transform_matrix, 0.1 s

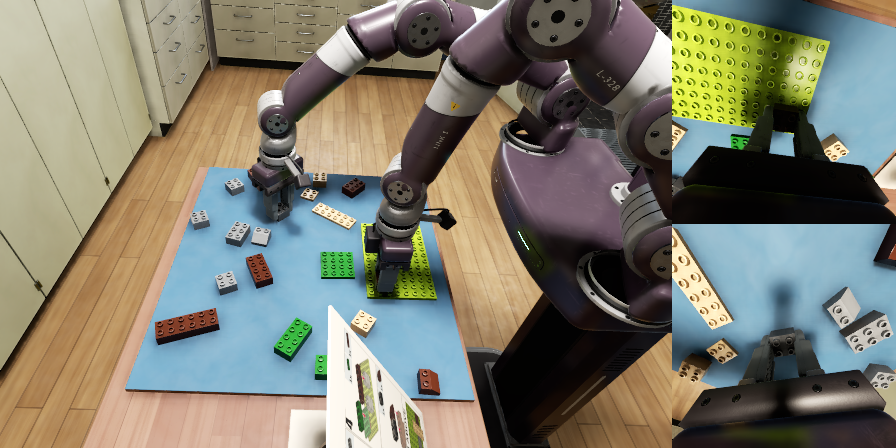R 574 -117 908, 0 -1 -100, 69 72 0, 30. L 365 63 914, 0 0 -100, -2 100 0, 30. Base. Camera 495 541 1495, -5 -72 -69, -100 0 7
right matrix: -0.725 0.689 0.004 0.574 0.689 0.725 -0.007 -0.117 -0.007 -0.003 -1.000 0.908; gripper: 0.030
left matrix: -1.000 -0.019 -0.004 0.365 -0.019 1.000 0.004 0.063 0.004 0.004 -1.000 0.914; gripper: 0.030
base: 0.000 0.000 0.000

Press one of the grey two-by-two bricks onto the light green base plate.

right matrix: -0.724 0.689 0.005 0.574 0.689 0.724 -0.008 -0.116 -0.009 -0.003 -1.000 0.907; gripper: 0.021
left matrix: -1.000 -0.018 -0.007 0.365 -0.018 1.000 0.002 0.063 0.007 0.002 -1.000 0.912; gripper: 0.000
